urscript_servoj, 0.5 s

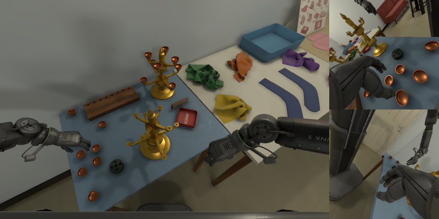R joints 78 71 -114 128 -81 42 116, 293 -180 182, 0 0 -100, -26 97 0, 20, tips 13 23 105, 20 56 105, 5 56 106, -8 34 55, -18 33 50. L joints 74 77 -120 93 -42 38 78, 365 359 105, 0 -1 -100, -19 98 -1, 54, tips 13 -6 105, 20 -72 106, 5 -72 105, -8 -33 55, -18 -33 50. Torso joints 871. Base. Head 0 54. Camera 125 1 731, 58 0 -81, 0 -100 0
servoj([1.3620, 1.2389, -1.9964, 2.2310, -1.4060, 0.7281, 2.0224]) # right
rq_move(191) # right
set_thumb([0.013, 0.023, 0.105]) # right
set_index([0.020, 0.056, 0.105]) # right
set_middle([0.005, 0.056, 0.106]) # right
set_ring([-0.008, 0.034, 0.055]) # right
set_little([-0.018, 0.033, 0.050]) # right
servoj([1.2875, 1.3378, -2.0877, 1.6261, -0.7271, 0.6613, 1.3615]) # left
rq_move(85) # left
set_thumb([0.013, -0.006, 0.105]) # left
set_index([0.020, -0.072, 0.106]) # left
set_middle([0.005, -0.072, 0.105]) # left
set_ring([-0.008, -0.033, 0.055]) # left
set_little([-0.018, -0.033, 0.050]) # left
set_torso([0.871])
set_base([0.000, 0.000, 0.0000])
set_head([0.0009, 0.9496])

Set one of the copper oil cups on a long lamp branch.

servoj([1.3621, 1.2392, -1.9967, 2.2317, -1.4068, 0.7282, 2.0231]) # right
rq_move(189) # right
set_middle([0.005, 0.056, 0.105]) # right
servoj([1.0845, 1.2462, -2.0097, 1.3893, -0.4785, 0.6393, 1.1262]) # left
rq_move(84) # left
set_little([-0.017, -0.033, 0.050]) # left
set_head([0.0035, 0.9493])
